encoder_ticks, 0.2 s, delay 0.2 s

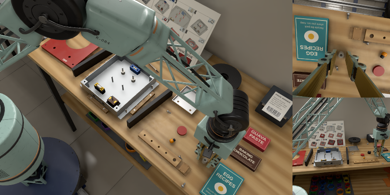R joints 107 46 87 0 47 -58, -226 -836 34, 0 0 -100, 75 66 0, 30. Torso joints 75. Base. Camera -534 -585 947, 54 -6 -84, -12 -99 0
3266,2573,3037,2049,2581,1384,30,75,0,0,2048

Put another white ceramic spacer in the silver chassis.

3266,2577,3040,2049,2573,1384,30,75,0,0,2048
